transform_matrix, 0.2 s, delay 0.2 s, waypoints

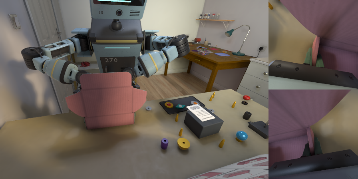R 586 -153 29, 55 4 -84, 8 -100 1, 9. L 565 71 32, 54 4 -84, 8 -100 0, 9. Base. Camera 1083 19 476, -86 10 -49, 10 99 2
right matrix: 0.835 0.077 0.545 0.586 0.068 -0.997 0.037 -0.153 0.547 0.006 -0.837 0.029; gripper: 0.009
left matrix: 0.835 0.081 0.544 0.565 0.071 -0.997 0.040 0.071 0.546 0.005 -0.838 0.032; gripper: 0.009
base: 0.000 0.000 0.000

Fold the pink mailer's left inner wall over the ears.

right matrix: 0.834 0.083 0.545 0.588 0.073 -0.997 0.041 -0.148 0.547 0.006 -0.837 0.016; gripper: 0.006
left matrix: 0.835 0.087 0.544 0.570 0.075 -0.996 0.043 0.076 0.546 0.005 -0.838 0.015; gripper: 0.006
